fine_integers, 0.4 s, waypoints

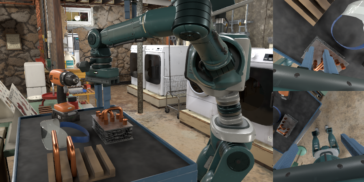R 416 -6 446, 0 0 -100, 0 -100 0, 110. L 412 382 140, 0 0 -100, 90 -44 0, 24. Base. Camera 130 1074 344, 23 -95 -21, -97 -24 -1
41596,-566,44556,-31396,-7,-14,11000,41172,38193,14006,-26644,-16632,47,2428,0,0,0

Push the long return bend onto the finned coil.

41601,-553,44556,-31401,-7,-16,11000,42341,45417,14075,-22376,-22060,90,2428,-19,-5,2
